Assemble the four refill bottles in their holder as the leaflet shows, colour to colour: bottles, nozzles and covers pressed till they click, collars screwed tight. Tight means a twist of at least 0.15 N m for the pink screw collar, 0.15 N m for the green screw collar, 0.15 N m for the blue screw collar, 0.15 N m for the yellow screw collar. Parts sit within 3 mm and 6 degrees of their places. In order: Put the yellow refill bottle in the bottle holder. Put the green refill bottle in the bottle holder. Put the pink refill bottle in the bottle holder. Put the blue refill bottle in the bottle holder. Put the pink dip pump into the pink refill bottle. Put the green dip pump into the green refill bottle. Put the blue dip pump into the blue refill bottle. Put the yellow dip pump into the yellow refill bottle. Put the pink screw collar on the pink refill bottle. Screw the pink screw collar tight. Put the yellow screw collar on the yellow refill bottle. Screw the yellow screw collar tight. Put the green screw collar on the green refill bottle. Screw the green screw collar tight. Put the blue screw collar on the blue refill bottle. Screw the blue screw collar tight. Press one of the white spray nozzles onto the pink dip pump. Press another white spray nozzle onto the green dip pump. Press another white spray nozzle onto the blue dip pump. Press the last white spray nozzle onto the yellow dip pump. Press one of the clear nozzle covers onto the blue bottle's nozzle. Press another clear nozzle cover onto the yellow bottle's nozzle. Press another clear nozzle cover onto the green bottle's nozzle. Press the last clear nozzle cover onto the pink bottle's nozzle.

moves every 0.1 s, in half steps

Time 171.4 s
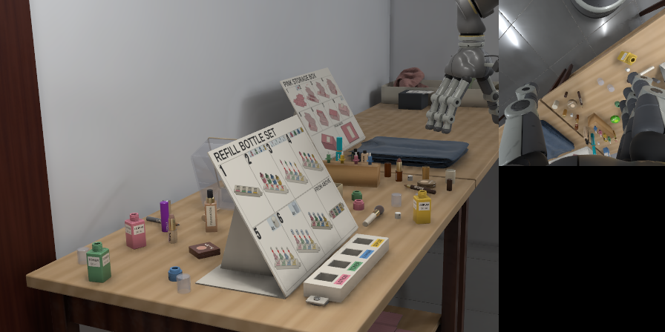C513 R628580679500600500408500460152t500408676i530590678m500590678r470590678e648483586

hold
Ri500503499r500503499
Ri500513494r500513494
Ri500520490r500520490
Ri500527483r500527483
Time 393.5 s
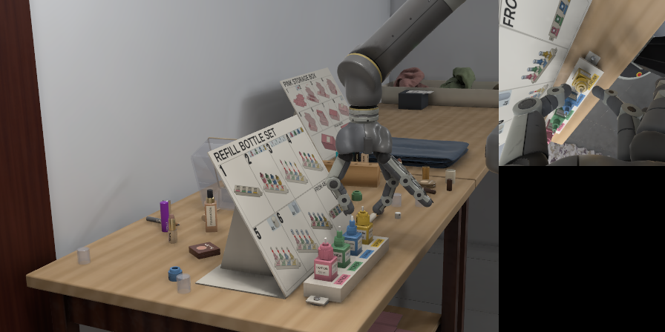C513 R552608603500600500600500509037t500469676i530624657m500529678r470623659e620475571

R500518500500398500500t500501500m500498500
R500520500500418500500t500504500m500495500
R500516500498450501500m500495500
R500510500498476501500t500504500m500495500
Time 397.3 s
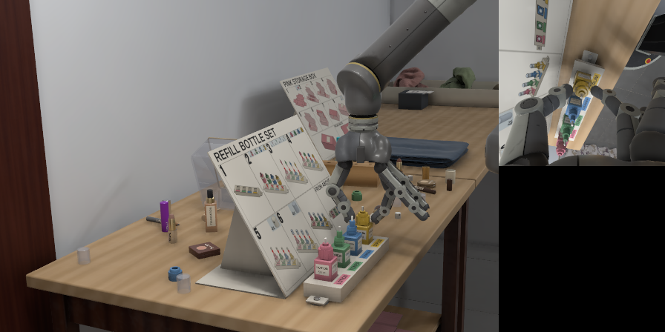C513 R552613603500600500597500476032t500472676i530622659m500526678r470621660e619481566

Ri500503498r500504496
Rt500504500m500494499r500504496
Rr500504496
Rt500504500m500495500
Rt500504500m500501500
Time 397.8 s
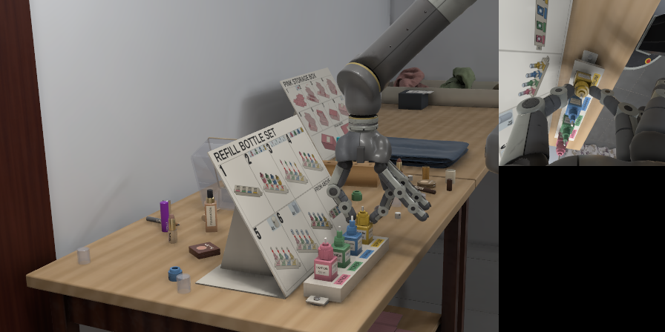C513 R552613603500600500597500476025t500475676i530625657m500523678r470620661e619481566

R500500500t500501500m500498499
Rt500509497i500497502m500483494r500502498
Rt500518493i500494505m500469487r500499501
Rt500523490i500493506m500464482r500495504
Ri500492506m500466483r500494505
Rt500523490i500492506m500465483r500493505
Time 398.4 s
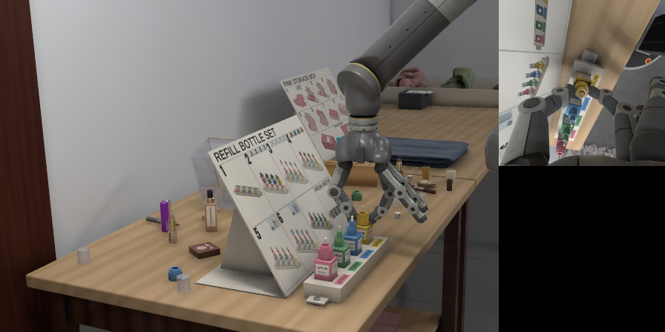C513 R552613603500600500597500477020t500477675i530617663m500520677r470615665e619481566

Ri500492506r500494504
Ri500492505
Ri500492505r500499500
Ri500492505
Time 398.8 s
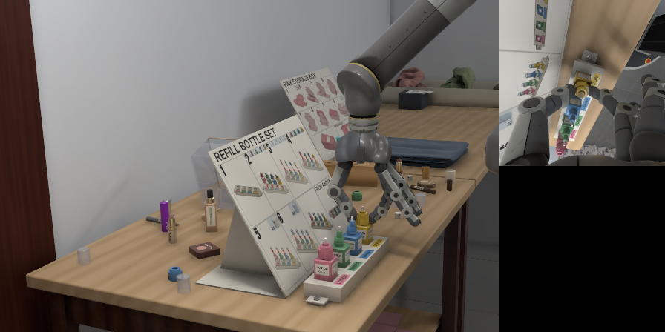C513 R552613603500600500597500477020t500477675i530607670m500520677r470604673e618481566

Ri500492505
hold
hold
R497498500501522502500
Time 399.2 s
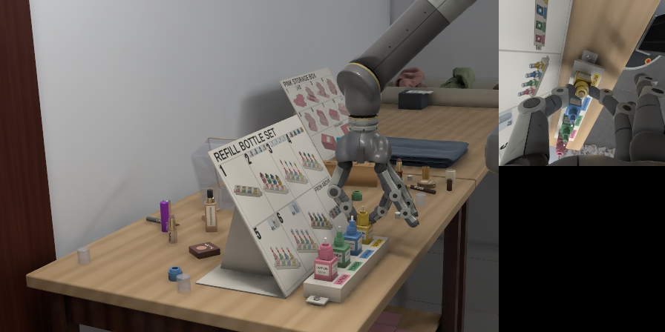C513 R552613603500600500597500477020t500477675i530600675m500520677r470602674e618481566

R497498500500544500500
R499498498498550501500
R499498498498546501500
R499498498500530500500
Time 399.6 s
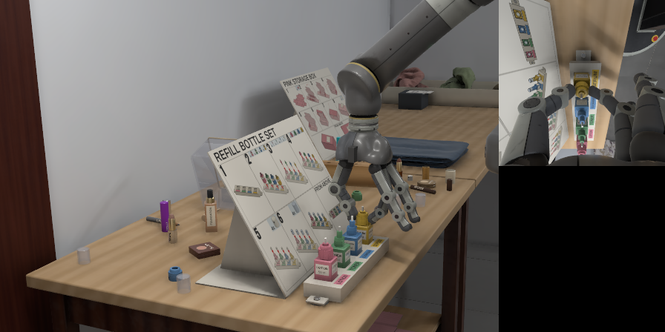C513 R552613603500600500584500446021t500477675i530599675m500521678r470601674e620485561

hold
R499498498
hold
Rt500517493m500472488r500505497
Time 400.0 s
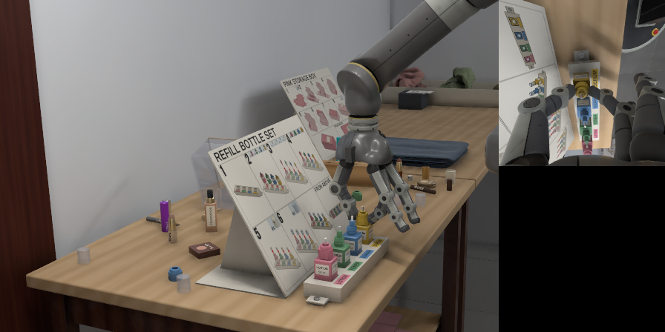C513 R552613603500600500582500442021t500477675i530599675m500521678r470601674e620486560

Rt500506498m500490497r500502499
Rt500499500m500501500r500501500
Rt500498500m500502500r500499500
Rt500497500m500502500
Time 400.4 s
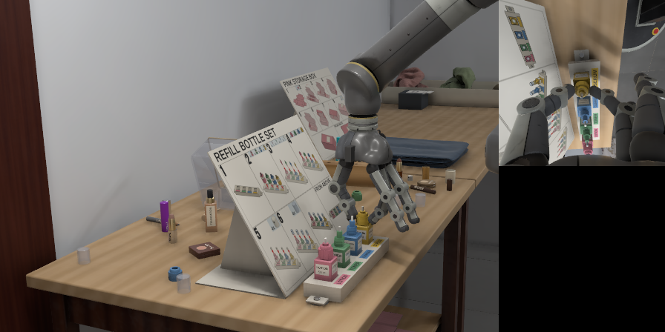C513 R552613603500600500581500442026t500475675i530599675m500524678r470601674e620486560

Rt500497500m500502500r500498502
Ri500505497m500503500r500501500
Rt500499500i500506497r500503499
Rt500499500i500514491r500514490
Ri500514491r500514490
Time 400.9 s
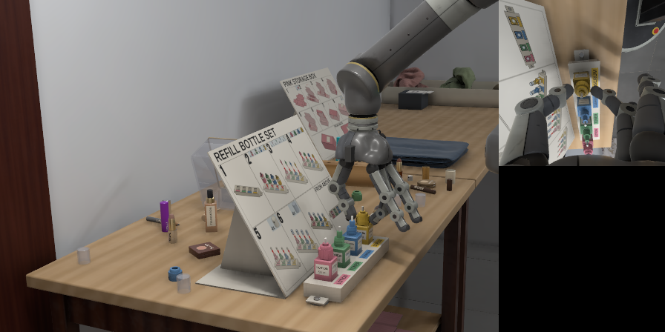C513 R552613603500600500581500442031t500472675i530606671m500527678r470605672e620486560

Ri500515488r500511492
Rt500499501i500511491r500515488
Ri500505496
R500496500t500495501i500507494m500504500
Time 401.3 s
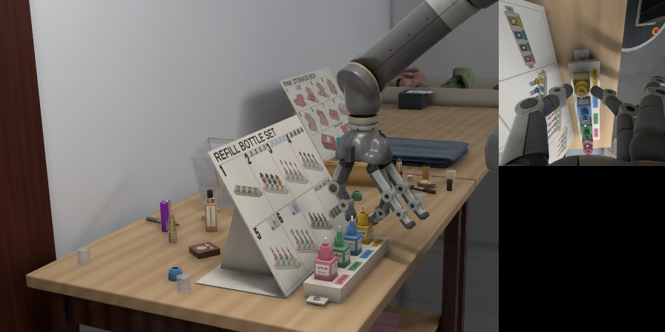C513 R552613603500600500581500442032t500471676i530619662m500527678r470617664e620486560

R500474500t500495500i500505496m500505500r500507494
R500450503500496500500i500503497r500506494
R499428508500474500500r500505496
R496418517500450500500r500505496
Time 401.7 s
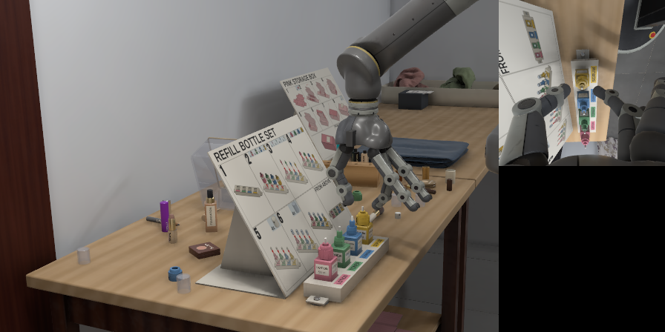C513 R552603604500600500586500449042t500467676i530624658m500531678r470620661e625480564

R494426528500436500500
R492440540502430499500
R490452547502428499500
R491462552500428500500
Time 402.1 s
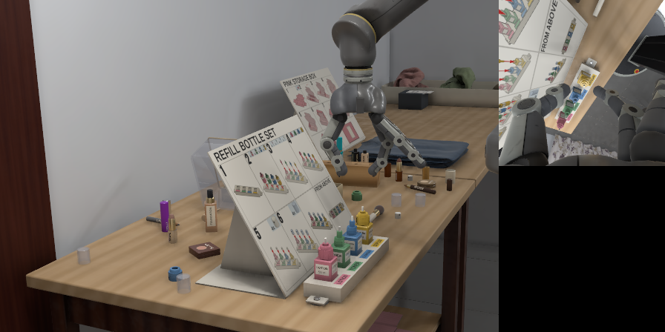C513 R550588612500600500600500500042t500466676i530624657m500532678r470624657e628467580

R493468555500428500500
R493472558502428499500
R493478558502428499500
R496482558502430499500
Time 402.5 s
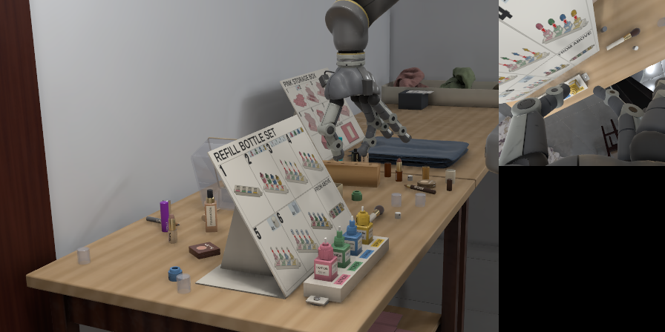C513 R549583623501600500588499548042t500466676i530624657m500532678r470625657e627460596

R497484559500430500500
R497486559500428500500
R498490561502428499500
R501494561502428499500
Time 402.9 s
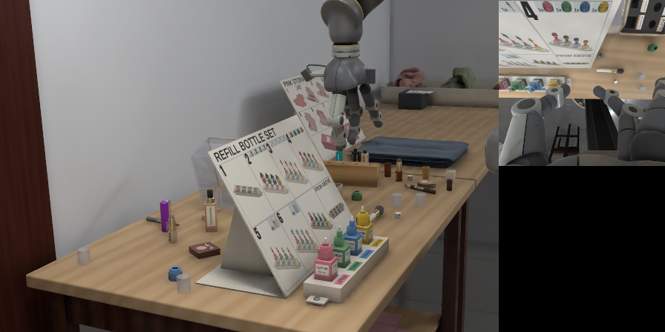C513 R548579638501600501543499590042t500466676i530624657m500532678r470625657e625457607

R503496560501428502500
R504498561501428502500
R505502560500428500500
R505504560502428499500
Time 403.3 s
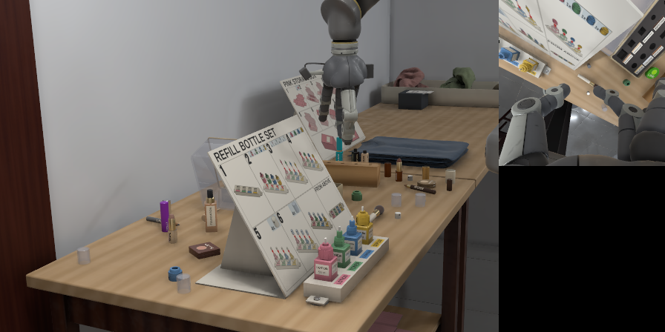C513 R549579652500600501487499599042t500466676i530624657m500532678r470625657e624456616

R507506559503428500500
R510506559501428502500
R513510560501428502500
R511512558501428502500
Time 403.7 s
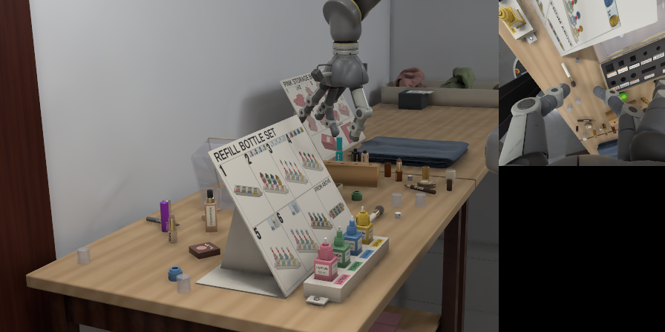C513 R551581665498600502436497577042t500466676i530624657m500532678r470625657e622456622

R513516557500428500500e484506521
R514518558500426500500e479506522
R514520555501428502500
R516522554501428502500
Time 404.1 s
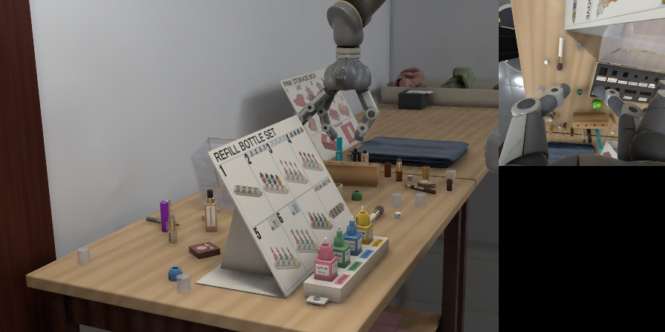C513 R554585678497600501405497530042t500466676i530624657m500532678r470625657e618457628

R517528553500428500500
R517530553500428500500
R517534553501428502500
R518538550501426502500
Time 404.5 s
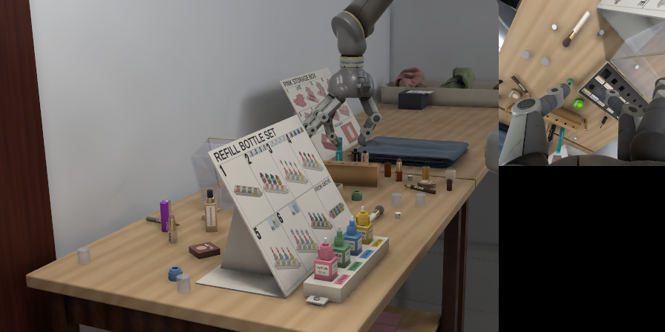C513 R558592689497600499403497475042t500466676i530624657m500532678r470625657e614460637

R518544547501426502500
R518550544501428502500
R517556540500428500500
R516564536498428501500e473530553
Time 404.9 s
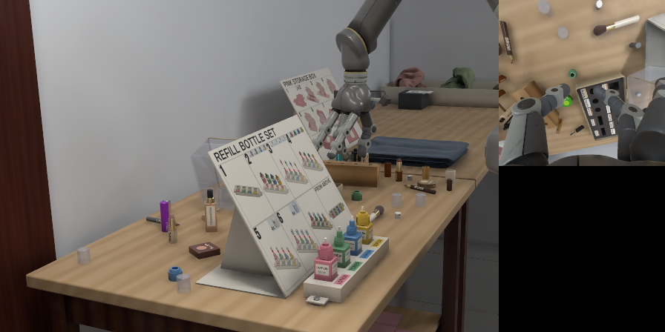C513 R562603699498600497433497426042t500466676i530624657m500532678r470625657e609464648

R513570528500434503500
R508570519501444502500
R505560512501456502500
R502548506500470500500
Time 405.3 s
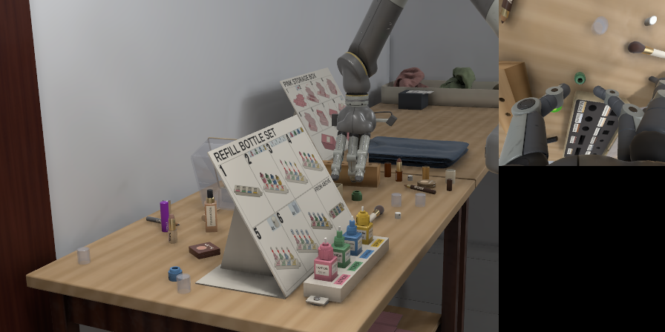C513 R564618704499600496471496404042t500466676i530624657m500532678r470625657e604472660

R501524502500486500500
R502506499
R502498499501500502500
hold
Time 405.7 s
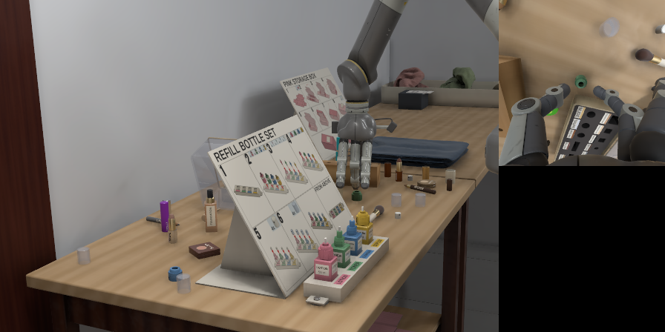C513 R564621704499600496477496403042t500466676i530624657m500532678r470625657e603473662

hold
R500514500
R500526500t500501500m500498500
R500532500t500505499i500498502m500492498r500498501
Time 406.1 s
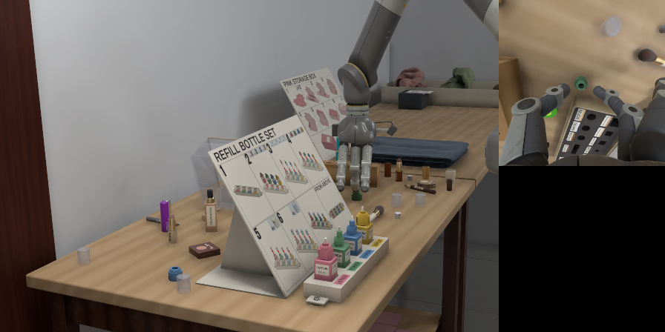C513 R564624704499600496477496403042t500466676i530624657m500531678r470625657e602475663

R500532500t500504500i500501500m500496500r500500499
R500524500t500505500m500495500r500501499
R500514500t500505500m500497501
R500506500t500505500m500495500
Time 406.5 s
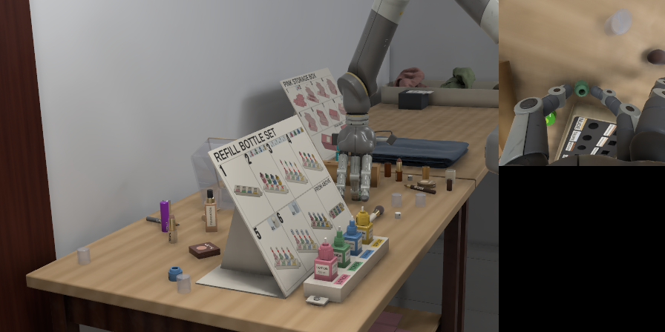C513 R564630704499600496477496403030t500472676i530624657m500525678r470625656e599478665

R500504500t500505500m500495500
Rt500505500m500495500
Rt500501500m500499500
Rt500507498i500499501m500488496r500496503
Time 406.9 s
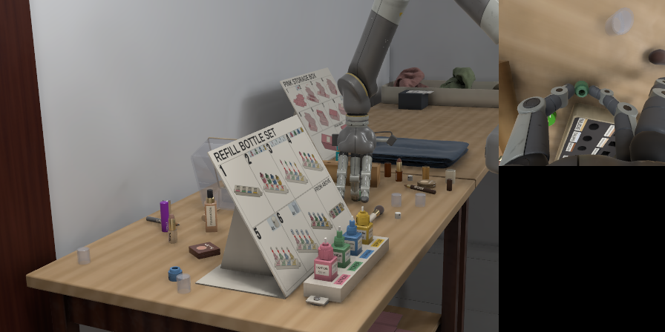C513 R564630704499600496477496403024t500475676i530624658m500522679r470625657e599478666

Rt500514495i500495504m500478491r500493506
R500498500t500519493i500491507m500471487r500493506
R500476497500498500500i500492506m500473488r500492506
R499452493500494500500t500519492i500492506m500472487r500492506
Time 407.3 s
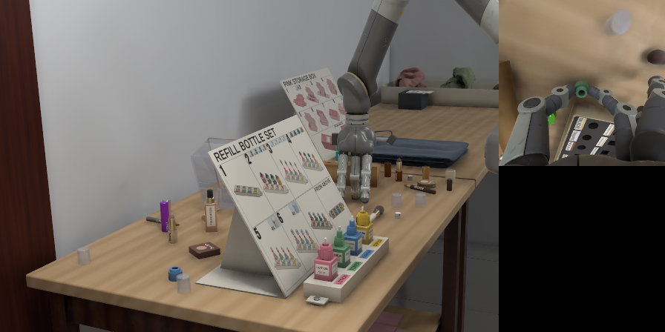C513 R564628704499600496478496403021t500476676i530616664m500520678r470617663e600477665

R495430475500488500500i500492505r500492506
R490422456499480498500i500492505r500492505e534454447
R486426439499476498500t500518493i500492505r500492505e533456442
R483438423499476498500i500492505r500492505e534460444
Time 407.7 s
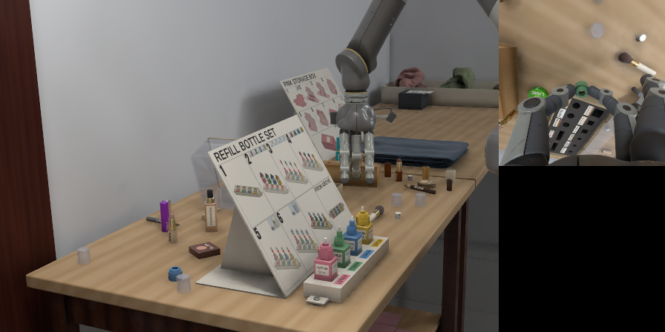C513 R562612695499600496491496400020t500477675i530607670m500520678r470607670e608467654

R481450417500478500500i500492505r500492505e532468448
R480458413500478500500i500493504r500493504e529472453
R481464407499476498500e524478457
R480470406499476498500
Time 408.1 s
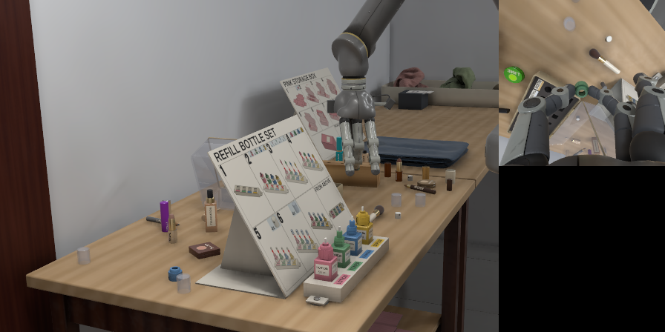C513 R558602676500600496510496401020t500477675i530598675m500520678r470599675e615460643

R480474406499478498500
R480476406499478498500
R478480404498476501500
R478484404498476501500
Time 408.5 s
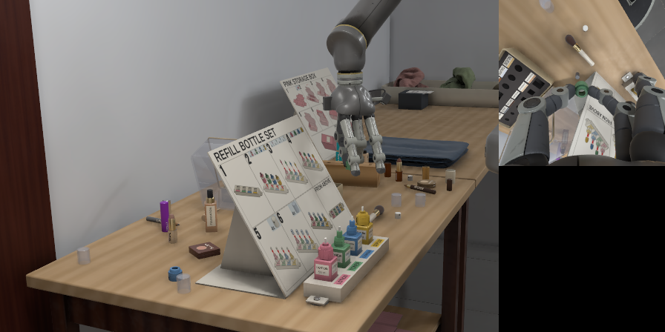C513 R553597654501600496527496404020t500477675i530598676m500520678r470598675e619457635

R480488403499478498500
R480488403499478498500
R480490403498476501500
R477492402498476501500
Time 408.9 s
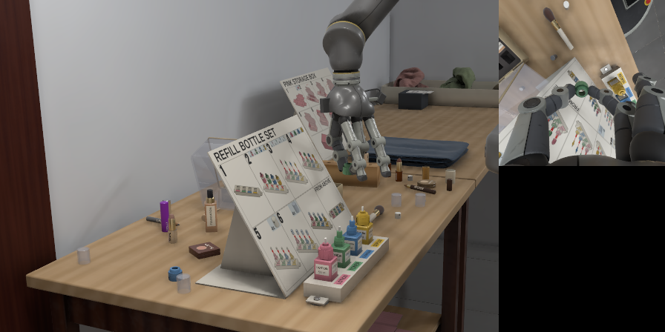C513 R549594633502600497544496410020t500477675i530598676m500520678r470598675e619457630

R477496402500476500500
R479498401500476500500
R480498403498476501500e480510470
R480502403497476500500
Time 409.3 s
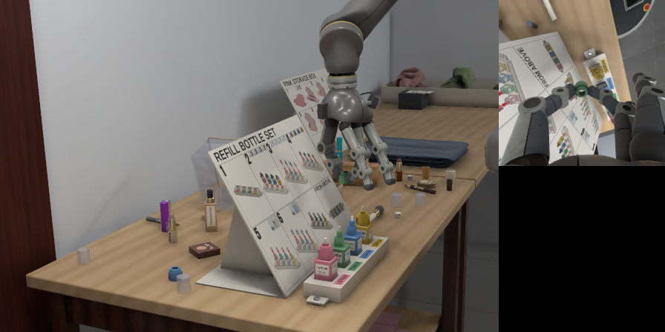C513 R544593611502600497560496420020t500477675i530598676m500520678r470598675e615459624

R479504401499474498500
R478508404500474500500
R480510403498474501500
R482514406498472501500
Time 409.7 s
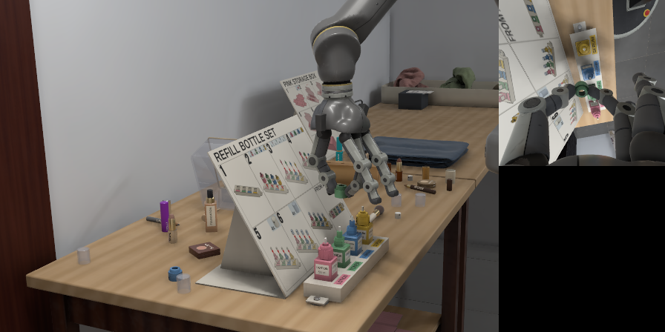C513 R539595591503600498573496432020t500477675i530598676m500520678r470598675e608463617

R483520416498470501500
R483526429498472501500
R489524455498478501500
R496520480498486501500
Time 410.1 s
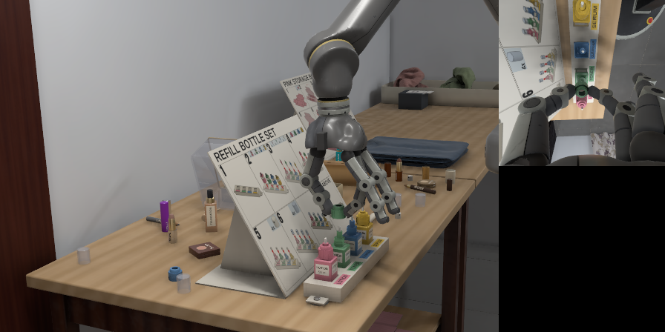C513 R536600573504600498587496451020t500477675i530598676m500520678r470598675e600469612

R499510496
R500502500
R500500500500500500500
hold
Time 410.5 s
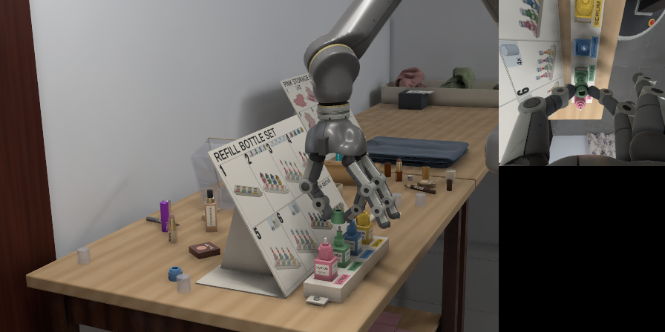C513 R535602572504600498588496453020t500477675i530598676m500520678r470598675e599469611

Rt500521492m500468485r500499500
R501502502t500523490m500465482
R503504500m500464482r500498500
R503512500r500498501
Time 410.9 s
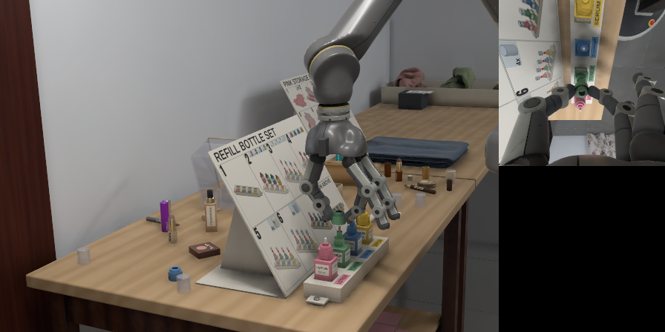C513 R536602572504600498588496453020t500477675i530598676m500520678r470596676e599470611

R500518500r500498501e495506491
R498522501
R500522500
R501518502
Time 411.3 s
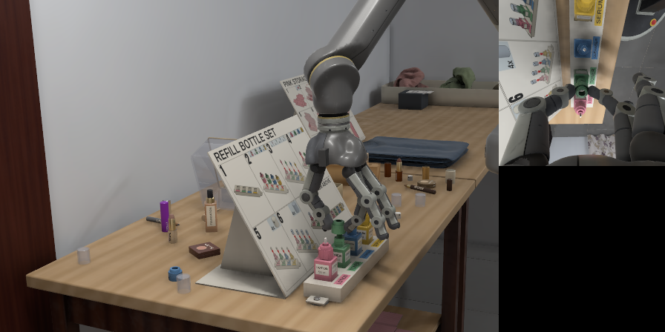C513 R536607572504600498588496453020t500477675i530598676m500520678r470595676e597471610

R500514500
R500510500500508500500
R500506500500516500500
R501504502500524500500
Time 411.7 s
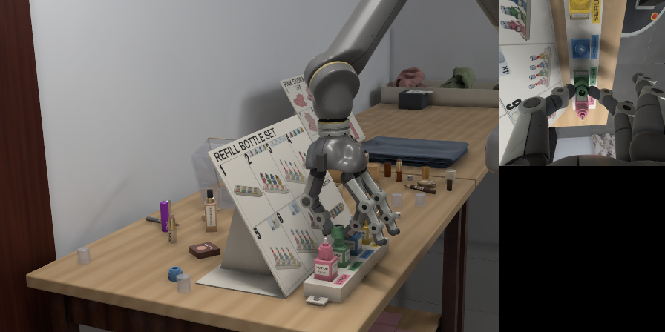C513 R536609572504600498584496446020t500477675i530598676m500520678r470595676e596472609

R501502502500534500500
R503502500498540501500
R502504499500542500500
R500504500500548500500
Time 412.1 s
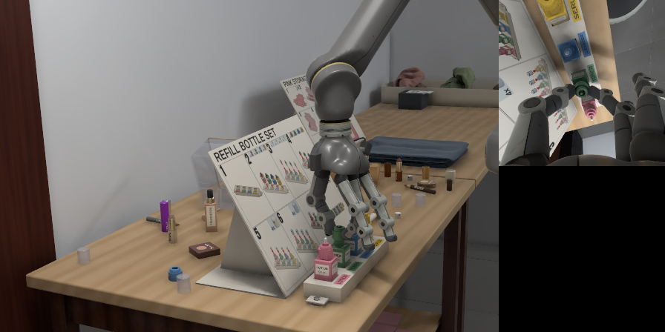C513 R536610572503600497563496422020t500477675i530598676m500520678r470595676e597472607

R497502500500552500500
R498500501500554500500
R498502501500554500500e511498478
R501502502500552500500
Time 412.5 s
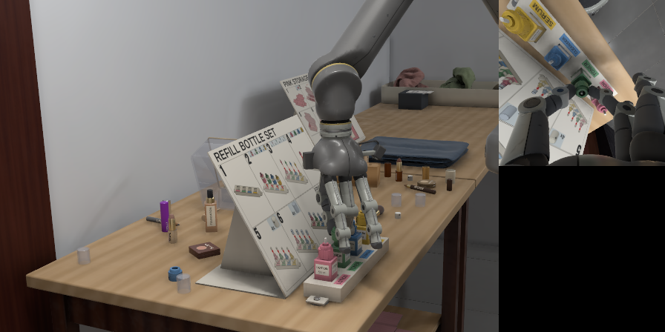C513 R535610572501600496525496403020t500477675i530598676m500520678r470595676e599471604

R501502502500552500500
R501504502500552500500
R503504500500552500500
R503504500500550500500
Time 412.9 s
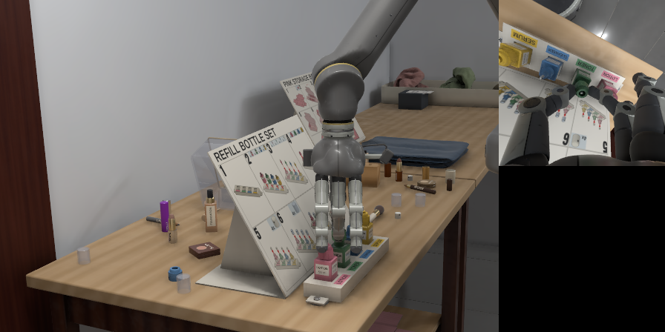C513 R536610572499600496484496401020t500477675i530598676m500520678r470595676e601471600

R500504500502542499500
R500500500504524499500
R502496499509506498500
R502496499
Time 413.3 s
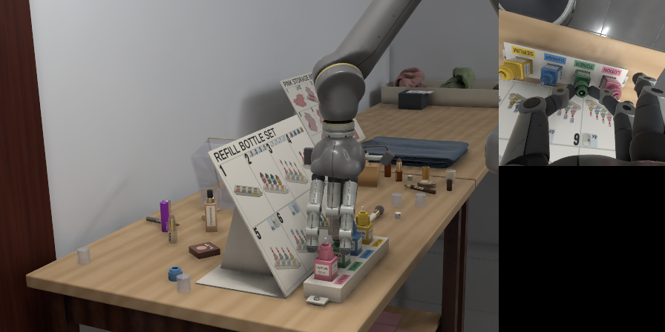C513 R536610572500600500469500405020t500477675i530598676m500520678r470595676e602471597

hold
R498498501500500500500
R500498500
hold
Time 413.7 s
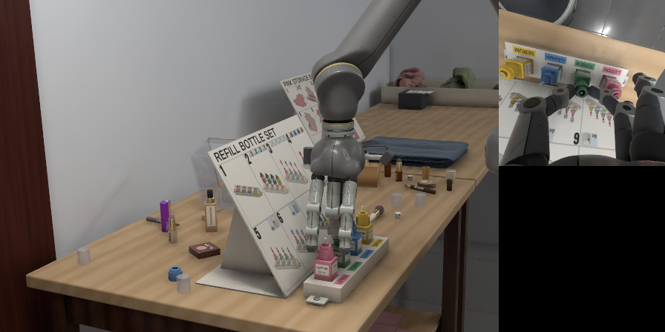C513 R536609572500600500469500405020t500477675i530598676m500520678r470595676e602471596

R500500500498486501500
R501500502494456502500
R501498502493426501500
R498498501494406499500e484500534
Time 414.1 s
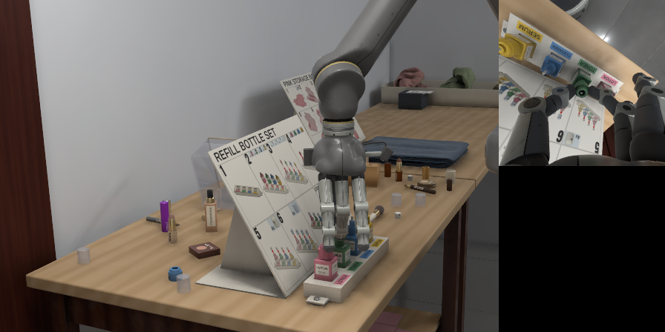C513 R536609572500600496511496401020t500477675i530598676m500520678r470595676e601471601

R498498501499398498500
R502500499500398500500
R500500500500404500500
R498500501500416500500
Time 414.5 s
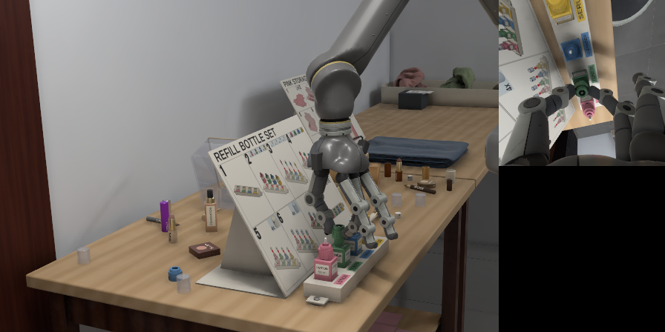C513 R536609572503600497571496430020t500477675i530598676m500520678r470595676e597472608

R499500498500438500500
R500500497500478500500
R500500500500512500500
R500500500500530500500
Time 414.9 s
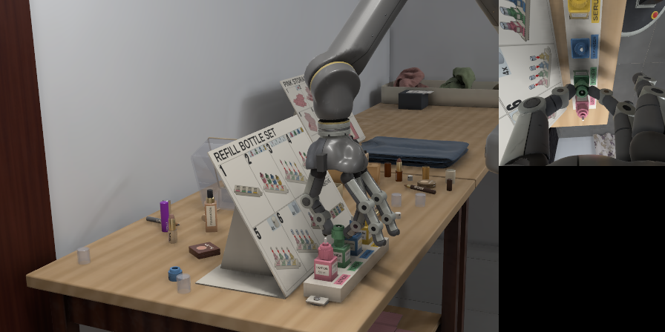C513 R536609572503600498583496444020t500477675i530598676m500520678r470595676e596472609

R498502501500536500500
R500504503500540500500e507498484
R501504502500546500500
R503502500500550500500
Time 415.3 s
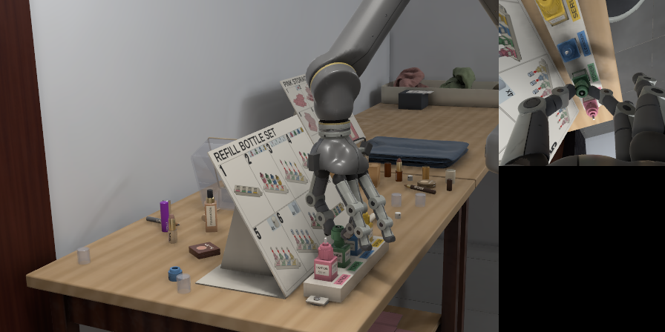C513 R535610572502600497560496420020t500477675i530598676m500520678r470595676e597472606

R503502500500552500500
R500502500500554500500
R500502500500554500500
R500502500500552500500
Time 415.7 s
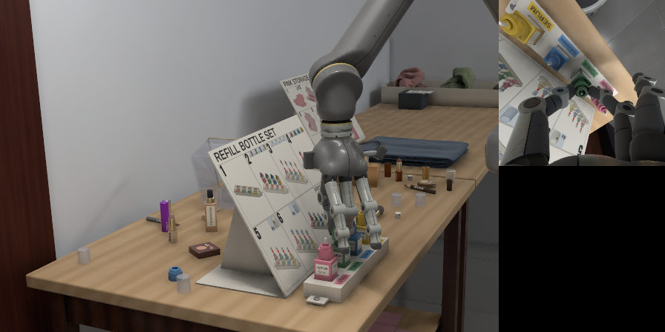C513 R536610572501600496522496403020t500477675i530598676m500520678r470595676e599471603

R500502500500552500500
R500504500500552500500
R500504500500552500500
R501504502500548500500e512500477
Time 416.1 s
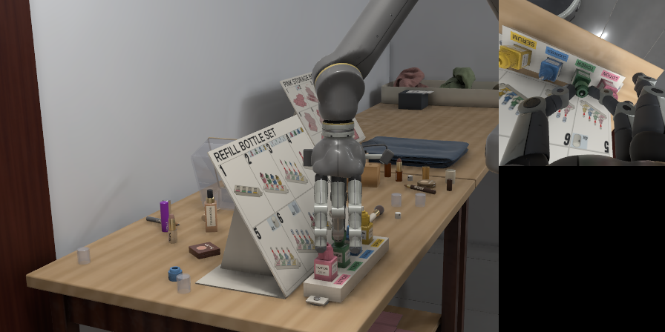C513 R536610572499600496487496401020t500477675i530598676m500520678r470595676e601471600

R501504502503538500500
R500498500506518498500
R499496498506504498500
R500496500504500499500
